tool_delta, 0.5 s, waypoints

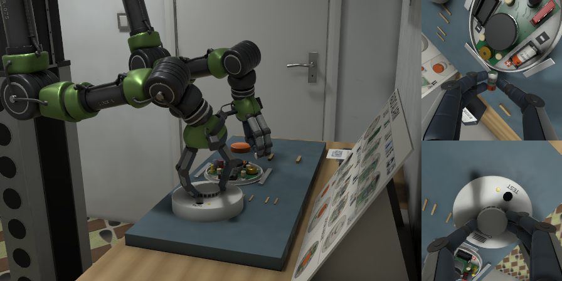R -16 358 882, 1 100 0, -95 1 -32, 47, tips 0 -32 145, 12 32 147, -12 32 147. L 117 351 1090, 29 89 -34, -26 42 87, 12, tips 0 15 145, 12 -14 146, -12 -14 146. Base. Camera 431, -1 28 96, 100 3 0

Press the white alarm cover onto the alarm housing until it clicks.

R500500500500500500485t500506498i500494499m500494499 L526485490509488412488t500494498i500505498m500505498 B500500500
